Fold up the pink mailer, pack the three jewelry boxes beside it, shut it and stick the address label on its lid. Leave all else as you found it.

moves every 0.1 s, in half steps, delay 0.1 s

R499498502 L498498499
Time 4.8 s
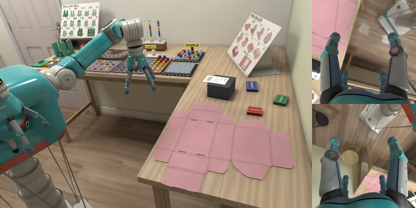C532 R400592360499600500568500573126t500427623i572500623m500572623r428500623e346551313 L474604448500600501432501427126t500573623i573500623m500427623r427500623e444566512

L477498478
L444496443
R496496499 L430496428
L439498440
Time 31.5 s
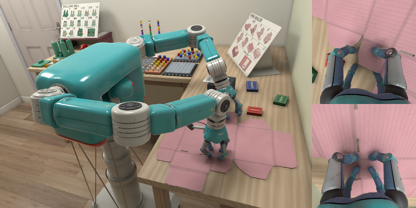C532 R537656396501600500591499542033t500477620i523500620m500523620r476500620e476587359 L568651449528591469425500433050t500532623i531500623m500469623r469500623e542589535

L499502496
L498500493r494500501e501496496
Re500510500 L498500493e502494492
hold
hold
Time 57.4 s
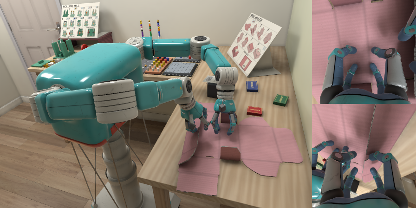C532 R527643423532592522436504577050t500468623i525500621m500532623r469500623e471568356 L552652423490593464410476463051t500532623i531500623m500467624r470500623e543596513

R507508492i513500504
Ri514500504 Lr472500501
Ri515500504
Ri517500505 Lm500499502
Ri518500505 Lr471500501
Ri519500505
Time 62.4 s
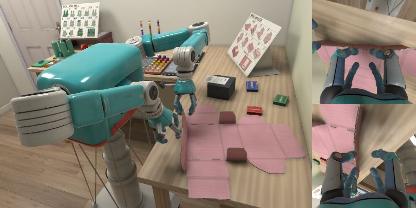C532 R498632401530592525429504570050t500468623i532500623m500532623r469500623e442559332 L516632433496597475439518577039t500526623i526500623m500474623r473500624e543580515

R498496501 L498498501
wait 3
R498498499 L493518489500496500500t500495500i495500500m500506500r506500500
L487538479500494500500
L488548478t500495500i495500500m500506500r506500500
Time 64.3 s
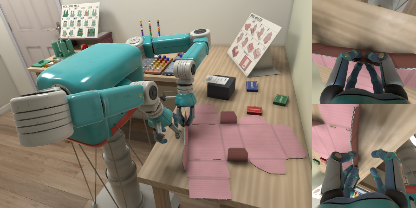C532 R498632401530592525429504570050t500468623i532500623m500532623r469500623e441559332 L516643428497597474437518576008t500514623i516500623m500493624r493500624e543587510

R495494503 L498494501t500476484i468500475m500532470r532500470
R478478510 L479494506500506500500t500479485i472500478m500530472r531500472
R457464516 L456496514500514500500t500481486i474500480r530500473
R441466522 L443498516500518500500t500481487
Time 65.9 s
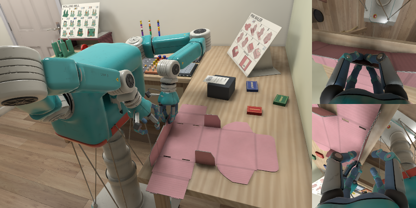C532 R482625407530592525429504570050t500468623i532500623m500532623r469500623e432541339 L499642433492596475452518586001t500509621i510500621m500495622r494500623e543586507

R500526433447514515500 L498512501
R500526433450514514500 L498512501t500482488i475500482m499531471r531500471
R501520444465512510500e530488532
R500518460482506505500
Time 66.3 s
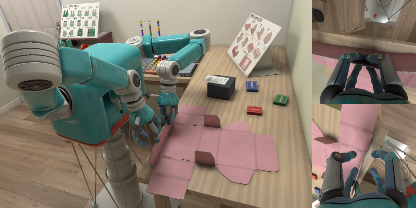C532 R481631393521597490434522572050t500468623i532500623m500532623r469500623e440537347 L498643433492596474452519586001t500509621i510500621m500495622r494500622e543587507

R501528477493502502500
R503542490498500501500
R513540491 Lt500483488i476500483m499531471
R522528488
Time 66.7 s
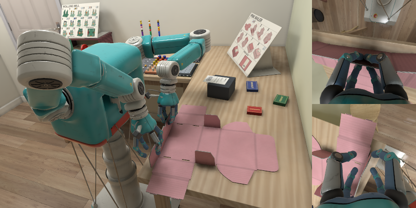C532 R482638387517597481436526572050t500468623i532500623m500532623r469500623e445539348 L498643433492596474452519586001t500509621i510500621m500495622r494500622e543587507

R534512485
R544500486
R550494492
R551494503e522504517 Lt500483489i476500484m499532470r532500470
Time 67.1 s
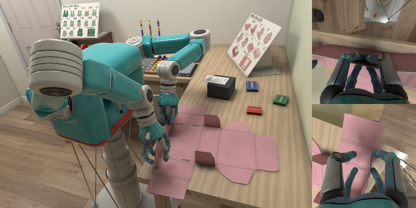C532 R489642384517597481435526572051t500468623i532500623m500532623r469500623e448543348 L498643433493596474452519586001t500509621i510500621m500495622r494500622e543587507

R547496517 Lm499532470r530500474
R542496527m500497500
R534496540m500497500
R525496549 L496510501502502501500
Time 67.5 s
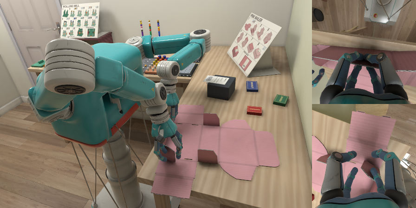C532 R498641386517597481435526572050t500468623i532500623m500532623r469500623e454544352 L499643433493596474452519585002t500509621i510500621m500494622r495500622e543587507

R511498554
R497500551
R483500549m500503500e517490539 Li478500485m499532470
R474500542 L499512502
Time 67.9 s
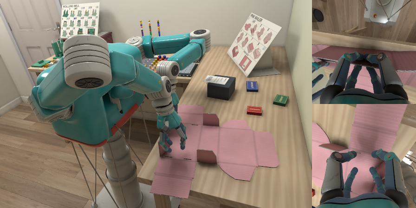C532 R502641397517597481435526572047t500468623i532500623m500529623r469500623e460545359 L498643433492596475452519586001t500509621i510500621m500494622r495500622e543586507

R480498525m500504500 Lm499532469r530500473
Rm500505501
Rm500507501 Lt500481487i473500479m500530474r530500474
Rm500508501
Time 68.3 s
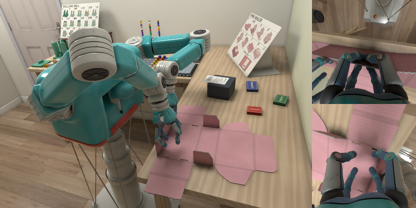C532 R498641403518597481436526572046t500468623i532500623m500527622r469500623e462543364 L498643434492596475453519586001t500509621i510500621m500495622r494500622e543587507

Rm500509501
Rm500510502
R501500498m500511502
R512496481 L504518499
R520490462m500510501 L504522499
R517478451 L502524501
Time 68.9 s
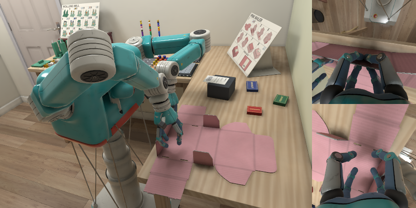C532 R500641400517597481435526572053t500468623i532500623m500535624r469500623e461544362 L498644433492596474453520586001t500508621i510500621m500494622r494500622e543587507

R509466450
R499456456m500501500
R493456460502504499500m500496499e455480469
R489476461516526495500m500494499e452492458
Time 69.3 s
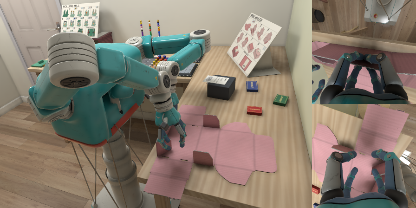C532 R501633390518597481436526572056t500468623i532500623m500538624r469500623e454542354 L498644433492596474453520586000t500508620i510500621m500494622r494500622e543587507

R486502458532550491500m500494499e447512440
R484514457542562492500e444526431
R484516457544564494500e443532434
R484516457544564501500e441534440
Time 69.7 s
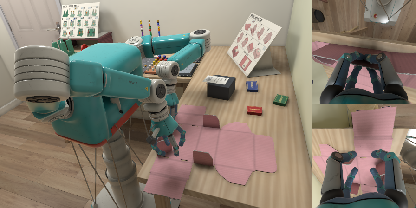C532 R498634382519598498468508594051t500468623i532500623m500533623r469500623e443544343 L498644433492596474453520586000t500508620i510500621m500494622r494500622e543587507

R484516457543564503500e441536446
R486516458542562507500e443536453
R486516458543562511500e446538458
R486516458543562515500e448540463
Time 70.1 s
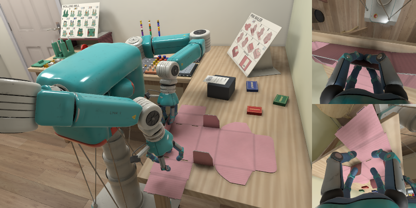C532 R494638373520595523521473594050t500468623i532500623m500532623r469500623e427553329 L498644433492596474453520586000t500508620i510500621m500494622r494500622e543587507

R484514457545560518500e451540468
R484516457544558522500
R484516457542558526500
R486516458543556530500
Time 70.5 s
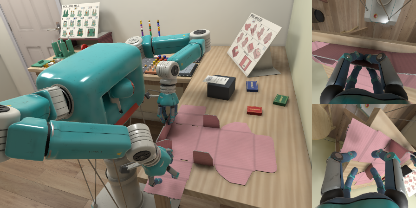C532 R490641364520588543564454562050t500468623i532500623m500532623r469500623e417562323 L498644433492596474453520586000t500508620i510500621m500494622r494500622e543587507

R487516460541550531500
R489512467528534523500
R490510478515518511500
R495524488507506504500
